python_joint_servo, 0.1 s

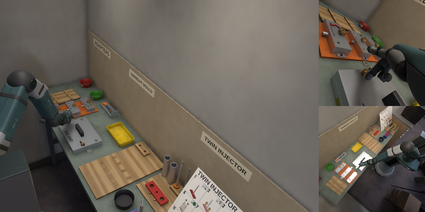R joints 44 48 109 -32 5, 515 -422 54, 26 -18 -95, 63 -72 30, 0, tips 52 87 90, 16 55 126, 6 44 75. Torso joints 628. Base. Camera -711 -76 1069, 63 -53 -57, -58 -81 12
arm.servo_j([0.776, 0.842, 1.905, -0.560, 0.087])
arm.gripper.move(0.000)
arm.move_thumb(0.052, 0.087, 0.090)
arm.move_index(0.016, 0.055, 0.126)
arm.move_middle(0.006, 0.044, 0.075)
torso.move(0.628)
base.move(0.000, 0.000, 0.000)

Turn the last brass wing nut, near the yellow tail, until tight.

arm.servo_j([0.768, 0.845, 1.900, -0.559, 0.089])
arm.move_thumb(0.030, 0.044, 0.079)
arm.move_index(0.012, 0.049, 0.124)
